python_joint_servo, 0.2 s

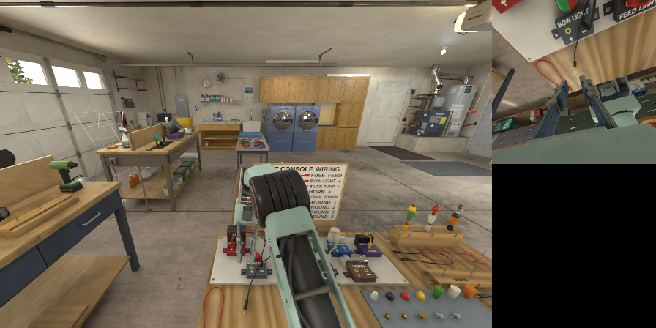R joints -19 44 -13 71 16 95 12, 487 140 161, -48 6 -87, -12 -99 0, 30. Torso joints 325. Base. Camera 13 136 682, 94 1 -34, 1 -100 0
arm.servo_j([-0.333, 0.764, -0.220, 1.240, 0.277, 1.650, 0.209])
arm.gripper.move(0.030)
torso.move(0.325)
base.move(0.000, 0.000, 0.000)

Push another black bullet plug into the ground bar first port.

arm.servo_j([-0.290, 0.907, -0.196, 1.140, 0.311, 1.743, 0.211])
